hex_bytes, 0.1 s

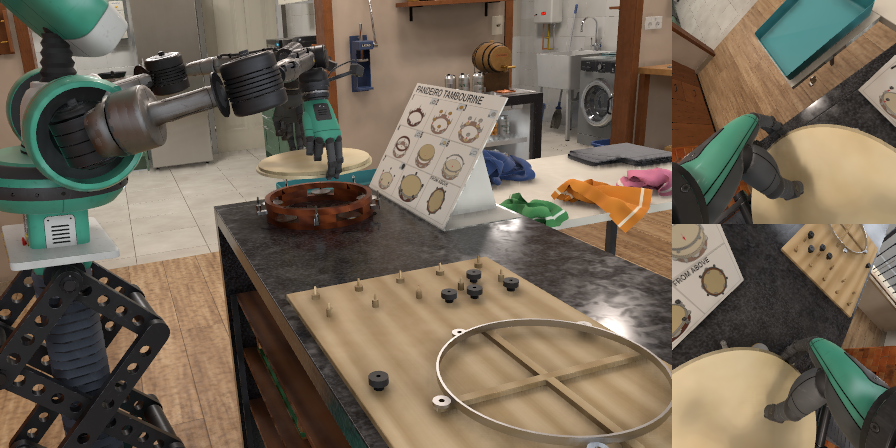R -39 302 1412, -14 91 39, 30 41 -86, 75, tips 15 2 125, 23 92 125, 6 92 126, -10 40 67, -22 39 60. L -103 300 1602, 13 91 -38, 30 -40 -86, 75, tips 15 -2 124, 24 -92 125, 7 -92 125, -10 -40 66, -22 -39 60. Base. Camera 444, -2 30 95, 100 6 0

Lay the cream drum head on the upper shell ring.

8008008008008008005F68008008007FD7FA7F4800800800800800800800800800800800800800800800607800800800800800800800800800800800800800800800805819806
